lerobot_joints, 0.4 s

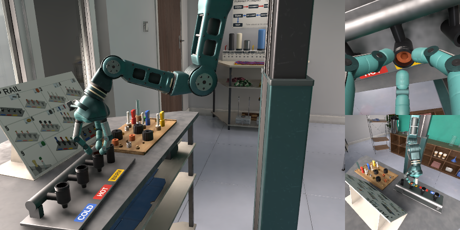R joints -23 3 106 12 -71 163, 422 167 96, 0 0 -100, -77 -64 0, 27, tips 0 -21 152, 19 11 152, -19 11 152. Torso joints 741. Base. Camera 43 930 439, 18 -94 -29, -98 -18 -3
{"j1.pos": -22.9, "j2.pos": 3.2, "j3.pos": 105.5, "j4.pos": 11.5, "j5.pos": -70.6, "j6.pos": 162.8, "grip.pos": 18, "thumb_x.pos": 0.0, "thumb_y.pos": -20.9, "thumb_z.pos": 152.0, "index_x.pos": 19.4, "index_y.pos": 11.2, "index_z.pos": 152.4, "middle_x.pos": -19.0, "middle_y.pos": 10.9, "middle_z.pos": 152.1, "t1.pos": 740.6, "forward.pos": 0.0, "left.pos": 0.0, "turn_left.pos": 0.0}

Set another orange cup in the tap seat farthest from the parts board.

{"j1.pos": -21.9, "j2.pos": 3.8, "j3.pos": 108.6, "j4.pos": 13.2, "j5.pos": -74.8, "j6.pos": 160.8, "grip.pos": 23, "thumb_x.pos": 0.0, "thumb_y.pos": -25.0, "thumb_z.pos": 152.0, "index_x.pos": 21.9, "index_y.pos": 12.5, "index_z.pos": 152.4, "middle_x.pos": -21.5, "middle_y.pos": 12.2, "middle_z.pos": 152.2, "t1.pos": 740.6, "forward.pos": 0.0, "left.pos": 0.0, "turn_left.pos": 0.0}
